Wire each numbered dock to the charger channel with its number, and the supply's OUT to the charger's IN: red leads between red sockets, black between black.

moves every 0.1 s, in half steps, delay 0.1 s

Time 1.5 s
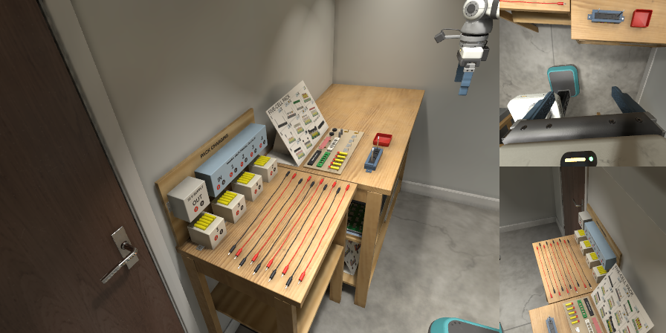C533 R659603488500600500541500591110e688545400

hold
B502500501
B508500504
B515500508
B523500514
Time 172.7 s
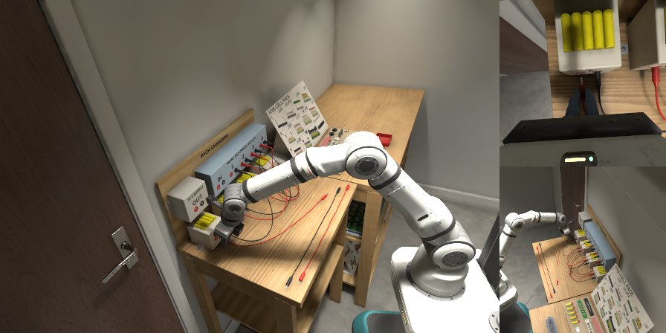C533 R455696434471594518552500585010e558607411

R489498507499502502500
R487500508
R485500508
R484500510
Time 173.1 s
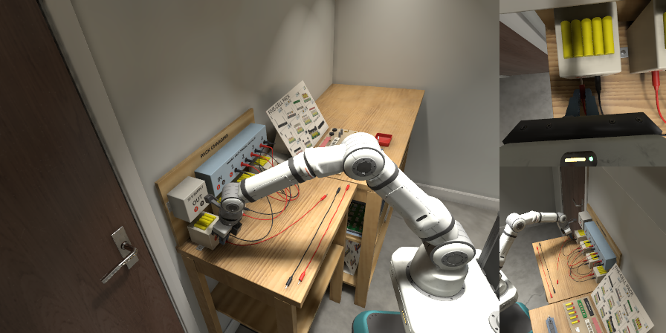C533 R453696435471594518553500585010e556609412

R481500513
R480500515
R480500515
R480500515
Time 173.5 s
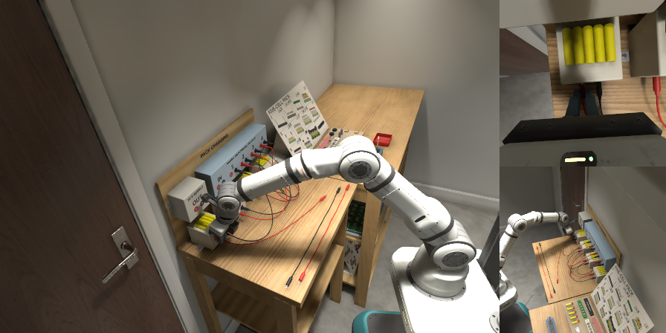C533 R451696437472595517553500585010e554611413

R483500513
hold
hold
R494500506
R501500503
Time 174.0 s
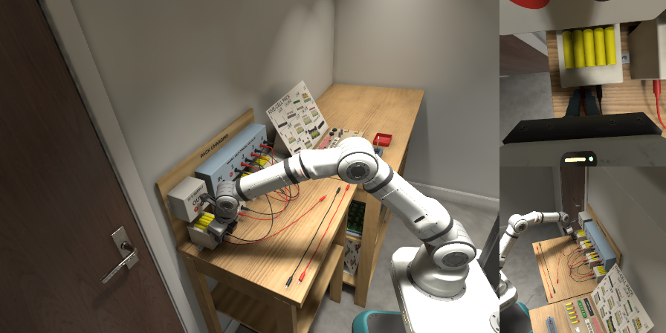C533 R450696437472595517553500585010e554611413

hold
R502500501502500501500
hold
hold
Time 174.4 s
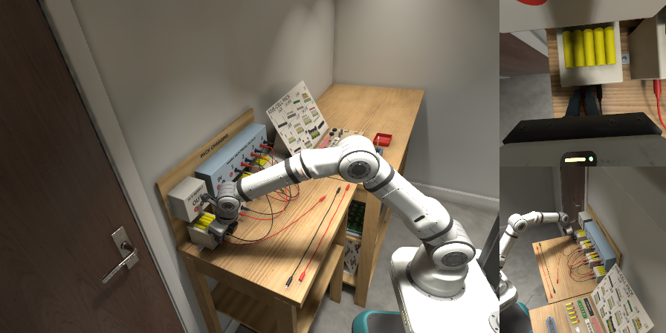C533 R450696437471594518553500585010e554610413

R502500501500500500511
hold
hold
R500498500
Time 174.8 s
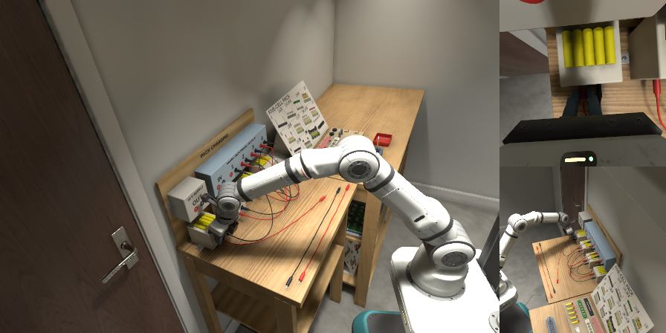C533 R451696437471594518552500585021e555610413

R500494500
R503488499
R511478493500504500500
R523464487500510500500
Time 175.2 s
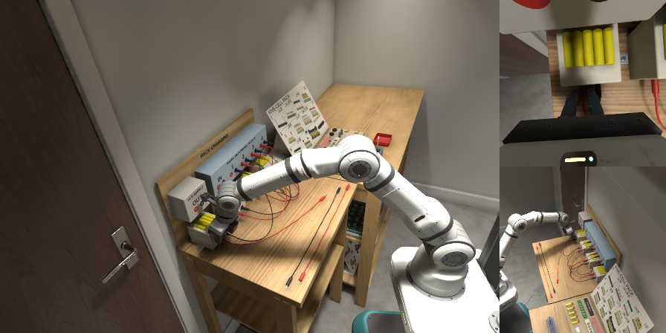C533 R451695437471594518553500585021e555610413

R537450483500516500500
R552444481500524500500
R562450491500532500500
R568462503500536500500
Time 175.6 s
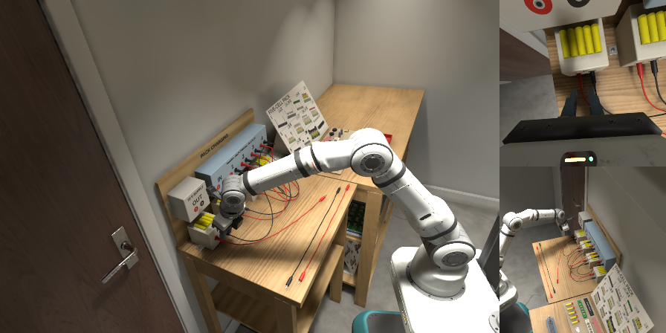C533 R460685433473594522564500577021e565602409

R571476521500538500500
R574488537501538498500
R573496547501540498500
R572500549500540500500
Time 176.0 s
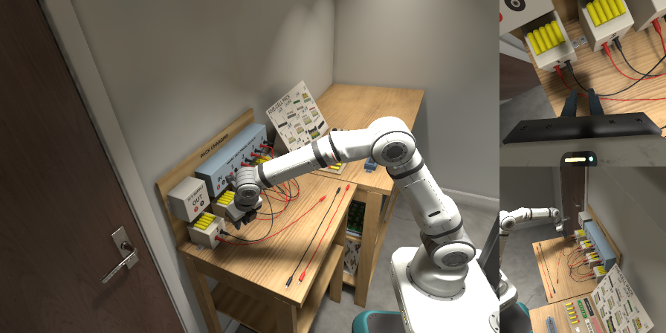C533 R475680439480594528583500556021e575596409

R574500550500538500500
R575498548500538500500
R575500548501538498500
R573502547501538498500
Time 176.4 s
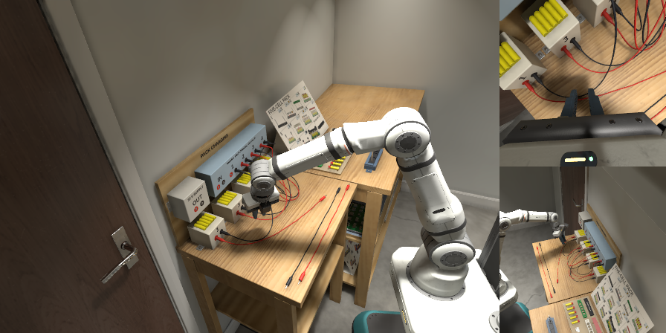C533 R490680449489594533595501531021e583592411

R573504547500538500500
R573508547500540500500
R573508547500540500500
R573510547500538500500
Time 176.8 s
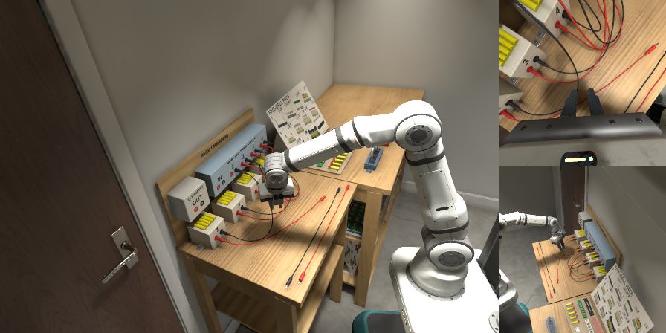C533 R506682458498594534600501503021e589590413

R574510545500538500500
R574510545501538498500
R574510545501538498500
R574510545500538500500
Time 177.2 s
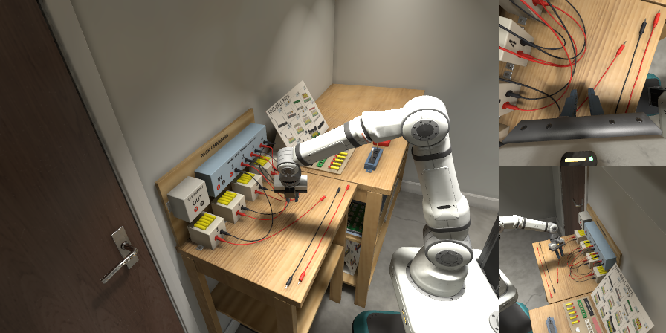C533 R519684467507594534598501479021e593589414

R574510545500538500500
R572512545500540500500
R568516543500540500500
R563524539501538498500
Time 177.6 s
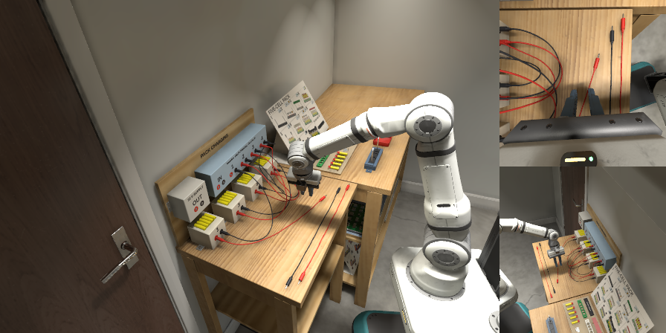C533 R536686477516594530586501449021e597588417

R552534534501534498500
R538542525500530500500
R526538517500522500500
R514528509500514500500
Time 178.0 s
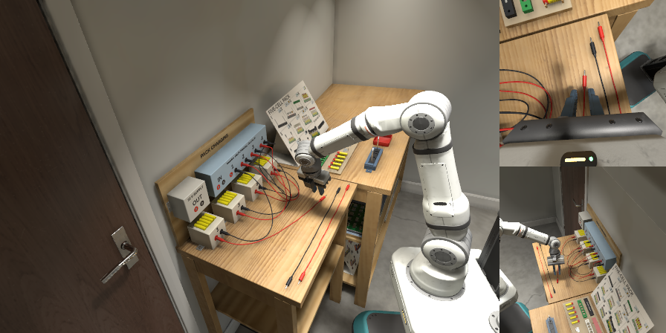C533 R546694484523594525572500430021e595590422

R505516504
hold
R500500500
R500500500
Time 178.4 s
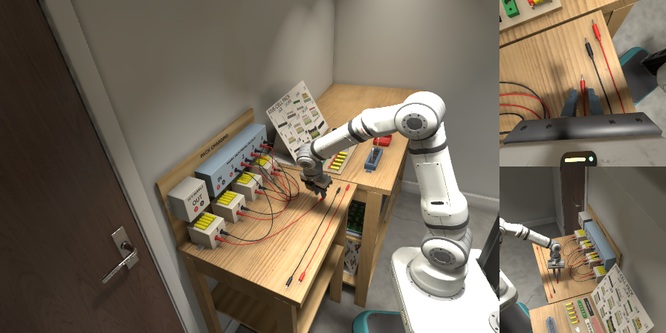C533 R548697485524594524569500428021e595590423

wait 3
R503508503500502500500
R504518506
R508528507
R508532507
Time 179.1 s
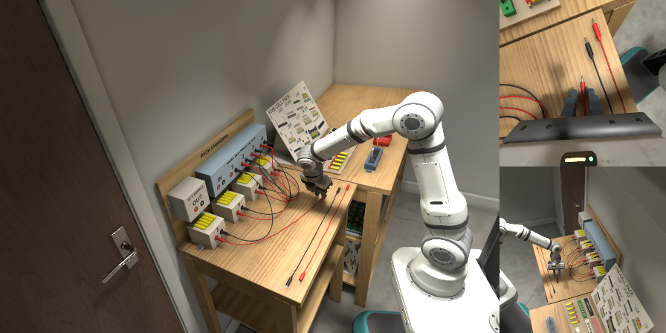C533 R548699485524594523568500427021e594590424

R506526506
R503516505
hold
R502502501
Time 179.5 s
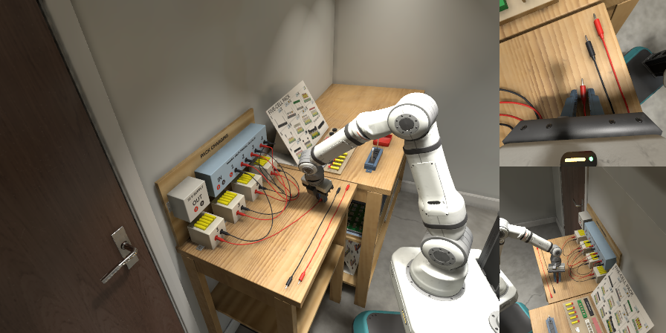C533 R549704486524594523568501427021e592592426

R502502501500500500480
hold
hold
hold
hold
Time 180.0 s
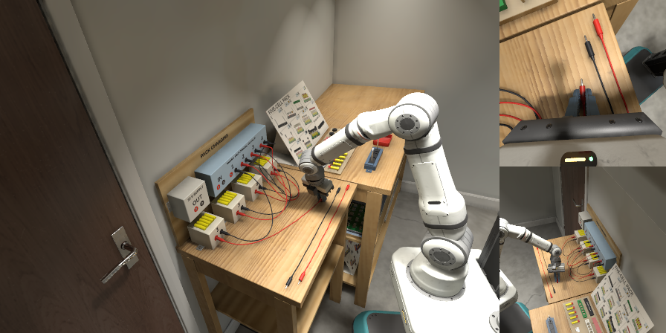C533 R549704486524594523568500427009e592592426

hold
hold
hold
R499496497
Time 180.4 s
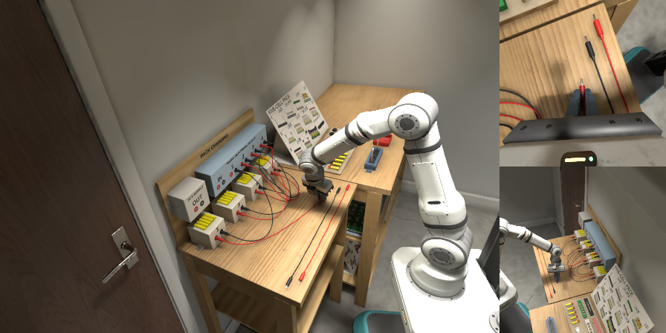C533 R549704486524594523568501427009e592592426

R497486497500498500500
R492470493500492500500
R487454489500486500500
R481442487500476500500
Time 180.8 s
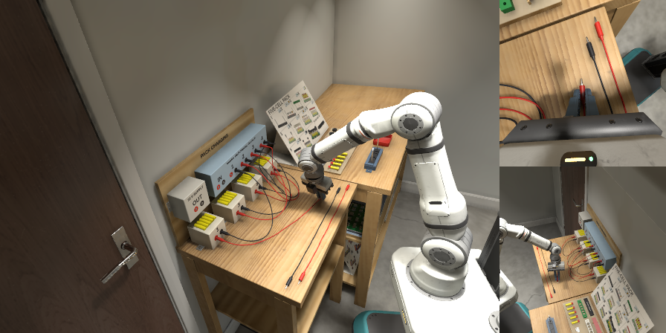C533 R548698485523594525572501431009e594590423

R475436486501468498500
R468440488500464500500
R459448489500462500500
R449460494500460500500
